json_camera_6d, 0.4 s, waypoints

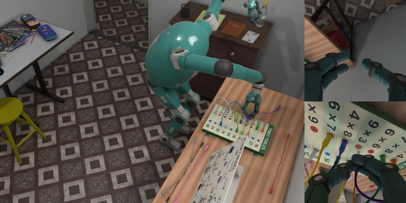R 570 89 1786, -21 95 25, 98 20 7, 0, tips 0 -5 144, 12 2 144, -12 13 148. L 723 -561 2093, 29 90 34, 85 -40 34, 22, tips 0 20 146, 12 -19 147, -12 -19 146. Base. Camera 2193, 0 -69 -72
{"right": {"position": [0.570, 0.089, 1.786], "rotation": [-0.018, -0.262, 0.965, 0.978, 0.196, 0.072], "gripper": 0.000, "thumb": [0.000, -0.005, 0.144], "index": [0.012, 0.002, 0.144], "middle": [-0.012, 0.013, 0.148]}, "left": {"position": [0.723, -0.561, 2.093], "rotation": [-0.436, -0.194, 0.879, 0.853, -0.400, 0.335], "gripper": 0.022, "thumb": [0.000, 0.020, 0.146], "index": [0.012, -0.019, 0.147], "middle": [-0.012, -0.019, 0.146]}, "base": [0.000, 0.000, 0.000]}

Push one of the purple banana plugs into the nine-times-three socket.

{"right": {"position": [0.568, 0.091, 1.791], "rotation": [-0.012, -0.236, 0.972, 0.980, 0.189, 0.058], "gripper": 0.000, "thumb": [0.000, 0.002, 0.140], "index": [0.012, 0.000, 0.142], "middle": [-0.012, 0.001, 0.142]}, "left": {"position": [0.723, -0.561, 2.093], "rotation": [-0.436, -0.194, 0.879, 0.853, -0.400, 0.335], "gripper": 0.022, "thumb": [0.000, 0.020, 0.145], "index": [0.012, -0.019, 0.147], "middle": [-0.012, -0.020, 0.146]}, "base": [0.000, 0.000, 0.000]}
